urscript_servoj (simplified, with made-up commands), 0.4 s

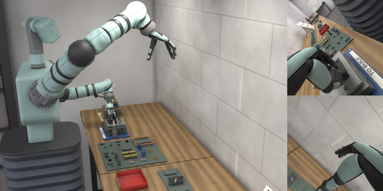R joints 130 79 -96 89 -106 95 -172, 484 -282 1465, 0 0 -100, 100 0 0, 81, tips 13 -10 103, 18 89 104, 3 90 105. L joints 8 47 3 86 128 -120 -44, 351 386 971, -3 -7 -100, -3 100 -7, 0, tips 14 -28 91, 16 -46 92, 5 -37 57. Torso joints 406. Base. Camera 85 -1639 1756, 22 93 -30, 97 -24 -3
right: servoj([2.2649, 1.3748, -1.6699, 1.5492, -1.8442, 1.6514, -3.0071])
right: rq_move(0)
right: set_thumb([0.013, -0.010, 0.103])
right: set_index([0.018, 0.089, 0.104])
right: set_middle([0.003, 0.090, 0.105])
left: servoj([0.1426, 0.8141, 0.0573, 1.4969, 2.2388, -2.1005, -0.7758])
left: rq_move(254)
left: set_thumb([0.014, -0.028, 0.091])
left: set_index([0.016, -0.046, 0.092])
left: set_middle([0.005, -0.037, 0.057])
set_torso([0.406])
set_base([0.000, 0.000, 0.0000])

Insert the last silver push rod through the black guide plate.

left: rq_move(224)
left: set_thumb([0.014, -0.024, 0.091])
left: set_index([0.015, -0.055, 0.092])
left: set_middle([0.005, -0.037, 0.061])
set_base([0.000, 0.000, 0.0002])
